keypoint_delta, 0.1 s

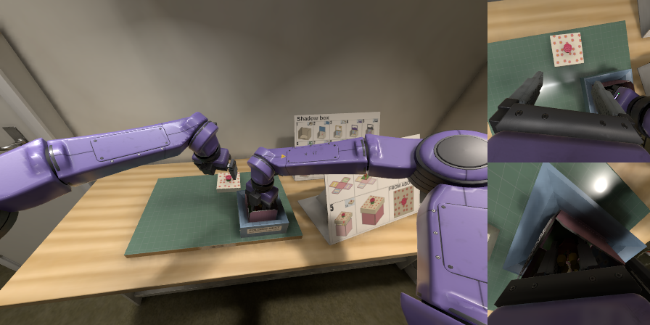R 57 483 356, 0 100 0, 78 0 -63, 35. L -81 360 419, 11 91 41, 97 0 -25, 94. Base. Camera 538, 0 61 80, 100 0 0

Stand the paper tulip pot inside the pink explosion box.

R500509500504500497497500503 L504502549501495511500495507 B500500500
